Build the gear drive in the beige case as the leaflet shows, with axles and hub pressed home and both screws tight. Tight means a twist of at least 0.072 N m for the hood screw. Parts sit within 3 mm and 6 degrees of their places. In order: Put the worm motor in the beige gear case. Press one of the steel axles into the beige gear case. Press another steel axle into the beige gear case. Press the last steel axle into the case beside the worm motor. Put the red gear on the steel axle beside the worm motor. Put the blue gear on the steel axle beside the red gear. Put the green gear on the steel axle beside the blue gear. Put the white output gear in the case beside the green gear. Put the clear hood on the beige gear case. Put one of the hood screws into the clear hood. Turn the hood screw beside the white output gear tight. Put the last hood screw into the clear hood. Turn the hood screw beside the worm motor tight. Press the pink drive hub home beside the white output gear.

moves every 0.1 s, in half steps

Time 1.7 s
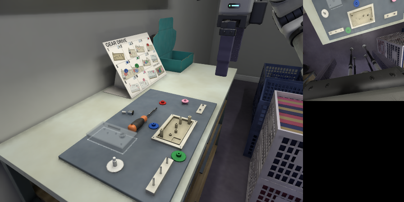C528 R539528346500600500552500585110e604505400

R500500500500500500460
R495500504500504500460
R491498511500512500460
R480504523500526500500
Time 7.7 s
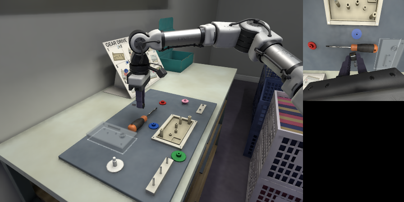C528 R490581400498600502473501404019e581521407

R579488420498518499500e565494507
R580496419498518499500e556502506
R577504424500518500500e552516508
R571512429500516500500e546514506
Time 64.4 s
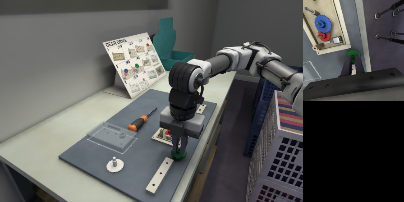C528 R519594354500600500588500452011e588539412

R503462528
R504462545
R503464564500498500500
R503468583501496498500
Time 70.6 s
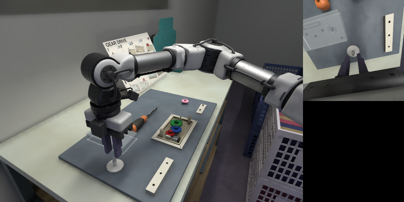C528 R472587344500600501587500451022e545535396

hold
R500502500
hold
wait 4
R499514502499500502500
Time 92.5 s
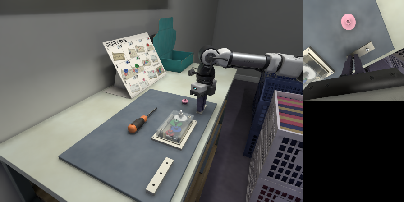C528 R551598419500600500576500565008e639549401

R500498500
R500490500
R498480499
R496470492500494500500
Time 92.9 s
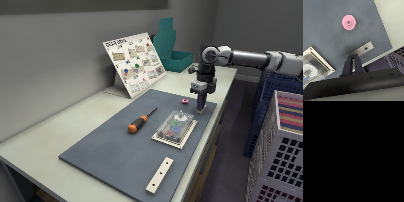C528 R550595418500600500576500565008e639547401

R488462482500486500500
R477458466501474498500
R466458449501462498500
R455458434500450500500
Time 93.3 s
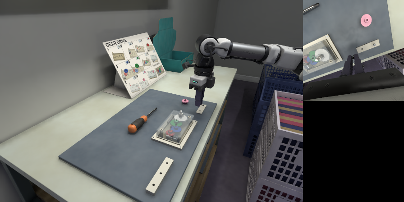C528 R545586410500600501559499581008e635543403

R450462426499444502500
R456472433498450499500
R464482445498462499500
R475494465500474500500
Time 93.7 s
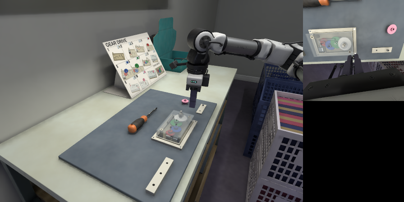C528 R535581397500600501530500596008e625540407

R485508478499484502500
R492520490499492502500
R498526496
R500522500
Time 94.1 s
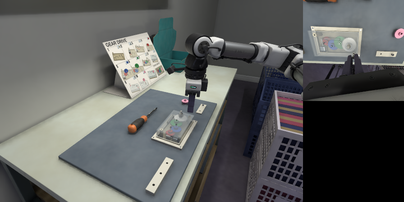C528 R534584395499600500524500597008e623542408

R500514500
R500506500
R500502500
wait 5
R502502501
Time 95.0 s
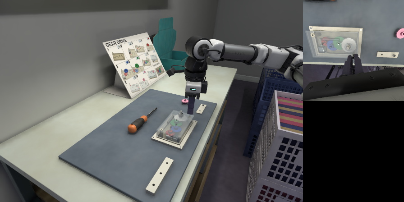C528 R534586395499600500524500597008e623543408

R502506501501500498500
R502510501
R500512500
R500512500
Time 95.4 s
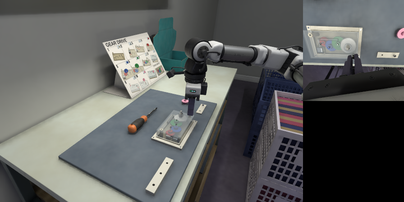C528 R534588395500600501524499597008e623543408

R500510500
R500508500
hold
hold
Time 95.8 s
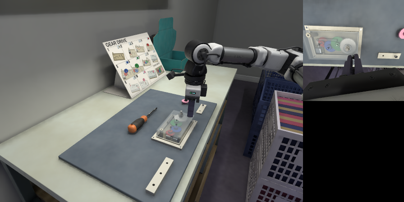C528 R534589395500600501524499597008e623544408

R500502500498546499500
R500502500500594500500
R500504500500614500500
R500504500500614500500
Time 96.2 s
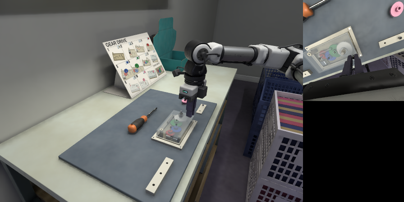C528 R534589395500600501563499578008e623541408

R500502500500614500500
R500504500500614500500
R500504500499614502500
R500502500499614502500
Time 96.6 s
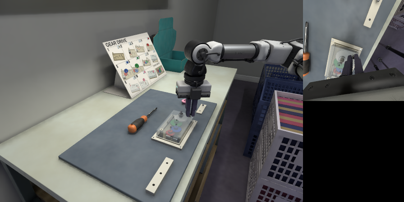C528 R534589395500600500600500495008e624536407

R500504500500614500500
R502504501500614500500
R502504501500614500500
R502504501500614500500e499478494
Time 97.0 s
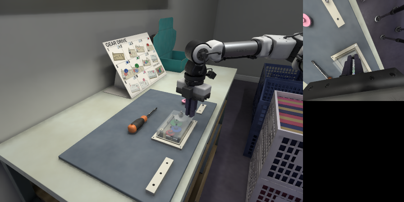C528 R534589395499600501563501422008e625530406

R503504499500614500500
R503504499500612500500
R501504498498612499500
R501504498498614499500
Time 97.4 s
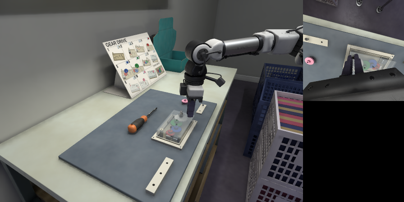C528 R534589395499600501485501401008e624524404

R501504498498614499500
R501504498500614500500e498486496
R502504497500614500500e499504502
R502504497498614499500
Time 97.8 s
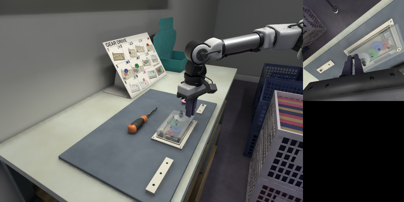C528 R534589396500600502416501446008e624521403

R502504497498614499500e501506503
R502504497498614499500e498508503
R499504497500614500500e497498501
R499504497500614500500e501506503
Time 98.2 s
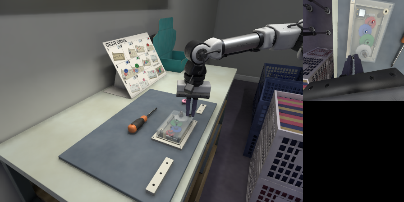C528 R534589396500600501401500516008e624520403

R499504497499612502500
R499504497497606501500
R499504497498568499500e498486496
hold
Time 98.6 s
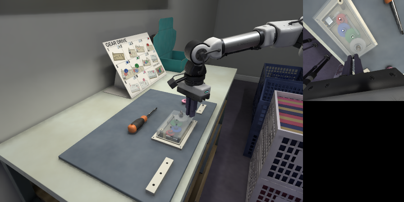C528 R535589396501600501443500582008e623518402

hold
R499504497499500502500
hold
hold
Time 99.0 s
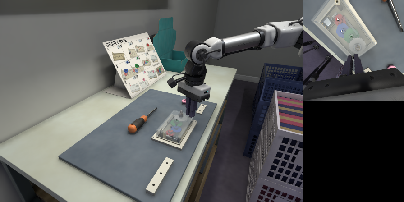C528 R535589396500600501445499584008e624518402

R500500500500500500500
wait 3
R500500500500500500510
R500500500500500500506
hold
hold
R500500500500496500500
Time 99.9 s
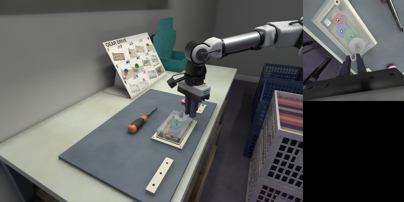C528 R535589396500600501445499584018e624518402

R498502499500460500500
R498502499500418500500
R498502499498394499500
R500502500501388498500
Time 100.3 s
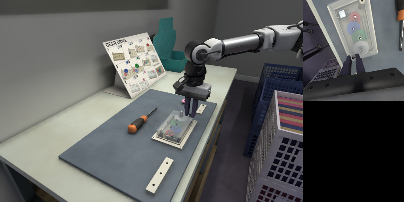C528 R534590395500600501412500547014e624522404

R500500500501386498500e499538512
R500500500500388500500
R500500500498388499500
R500500500500388500500
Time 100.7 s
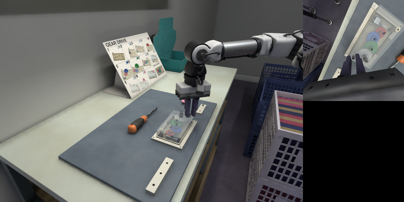C528 R534590395501600501406501467014e624530406

R500500500500388500500
R500500500500388500500
R500500500501386498500
R500500500501386498500
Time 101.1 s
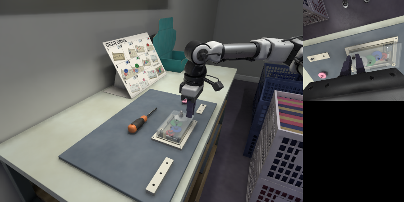C528 R534590395500600501461501408014e624535407

R500500500500388500500
R499500502500388500500e499530504
R500500500501388498500
R500500500501388498500
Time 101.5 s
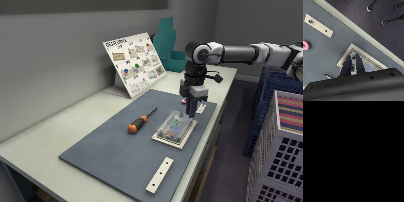C528 R534590395500600502541502409014e624540408

R500500500498388499500
R500500500498388499500
R500500500501388498500
R500500500501388498500e503490499
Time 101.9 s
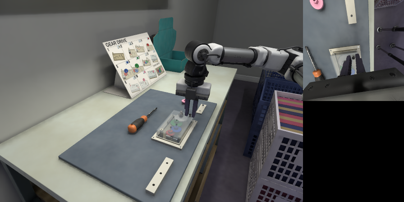C528 R534590395500600501591501459014e623544408

R500500500498388499500
R502498501498388499500
R500500500500386500500
R500500500501386498500e499506502
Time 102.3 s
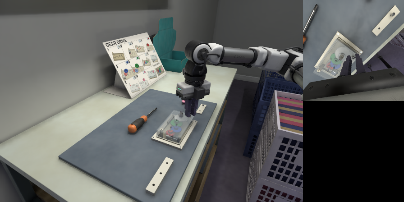C528 R535589395500600500592500539014e623545408

R500500500500388500500e499480497
R500500500500392500500
R500498500500424500500e503494499
hold
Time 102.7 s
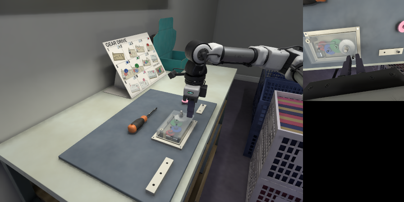C528 R534589395500600500533500595014e624543408

R500500500500494500500
hold
hold
R500500500500500500486
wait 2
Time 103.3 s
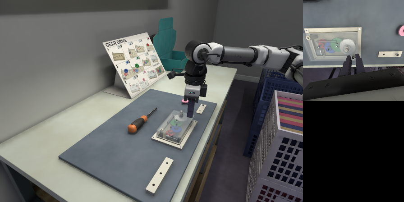C528 R534589395500600500530500595013e624543408

hold
hold
hold
R500500500500504500500
R500500500498538499500
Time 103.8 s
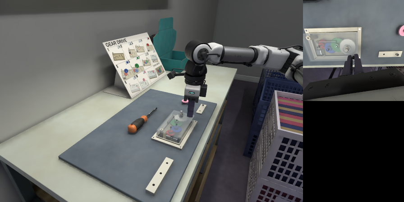C528 R534589395500600500531500595008e624543408

R500500500498582499500
R500500500500606500500
R500500500500612500500
R500500500500614500500
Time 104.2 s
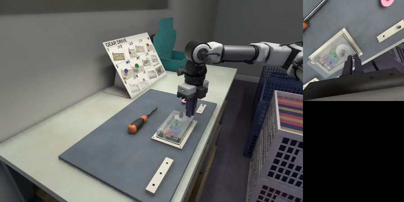C528 R534589395500600500585500553008e624538407

R500500500500614500500
R500500500500614500500
R500500500500614500500
R500500500499614502500
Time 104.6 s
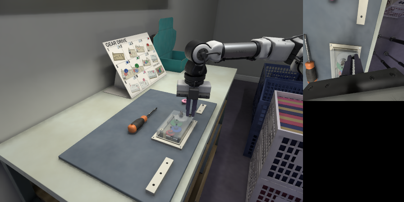C528 R534589395500600500596501473008e625533406

R500500500499614502500
R500500500500614500500
R500500500500614500500
R500500500500614500500
